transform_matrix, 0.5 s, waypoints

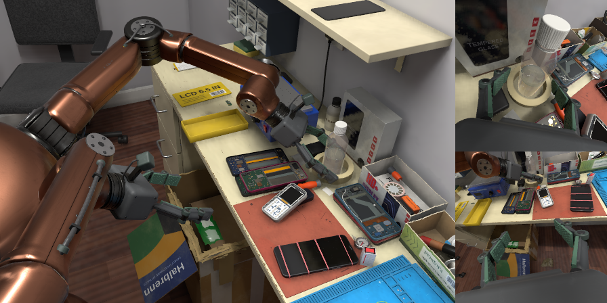R 485 261 105, 41 71 -58, 86 -50 0, 110. L 734 572 31, 81 5 -58, 7 -100 0, 101. Camera 792 -261 722, -30 71 -64, 92 39 0
right matrix: 0.293 0.864 0.409 0.485 0.497 -0.503 0.707 0.261 0.817 -0.004 -0.577 0.105; gripper: 0.110
left matrix: 0.579 0.067 0.812 0.734 0.040 -0.998 0.055 0.572 0.814 0.001 -0.581 0.031; gripper: 0.101

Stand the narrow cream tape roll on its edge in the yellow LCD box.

right matrix: 0.292 0.864 0.409 0.485 0.497 -0.503 0.707 0.261 0.817 -0.003 -0.577 0.105
left matrix: 0.513 0.066 0.856 0.722 0.034 -0.998 0.056 0.567 0.858 0.000 -0.514 0.185; gripper: 0.092
